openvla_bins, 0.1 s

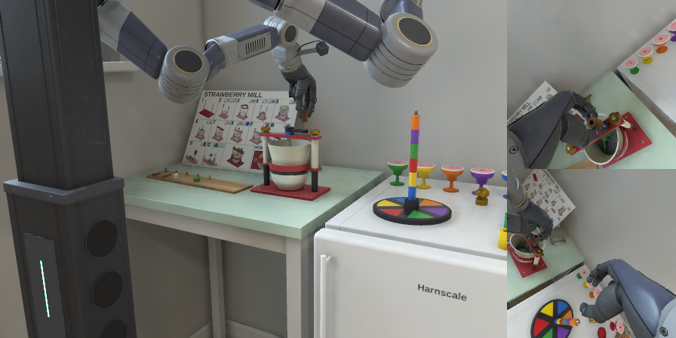R 327 -246 1078, 3 97 23, 13 -23 96, 40, tips 15 19 124, 24 75 125, 7 74 125, -10 40 66, -21 39 59. L 135 -153 1251, -2 97 25, -55 20 -81, 14, tips 16 -33 124, 23 -63 125, 7 -60 125, -10 -43 56, -22 -42 50. Base. Camera 1218, -3 -97 -23

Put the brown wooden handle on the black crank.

128 128 128 128 128 128 108 128 128 128 128 128 128 128 128 128 128 128 128 128 128 128 128 133 130 128 128 128 0 128 128 128 128 128 128 128 128 128 128 128 128 128 128 128 128 128 128
